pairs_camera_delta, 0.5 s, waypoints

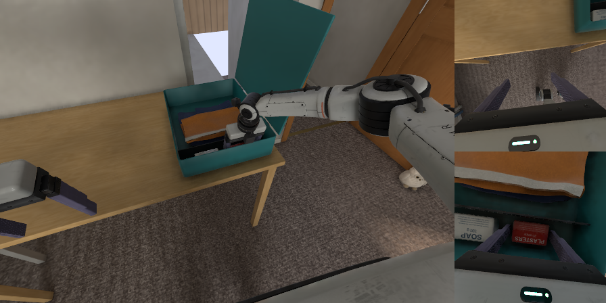R 51 -7 755, -8 47 88, 95 -24 22, 106. L -334 130 359, -6 53 85, 94 -26 23, 112. Base. Head -14 49. Camera 1334, 0 -66 -75

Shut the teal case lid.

R: position x=-8 y=-117 z=-149 rotation rx=-7.3 ry=+1.8 rz=-1.6 | base forward=+0 left=+0 turn_left=+0.0 | head pan=+0.1 tilt=+0.0
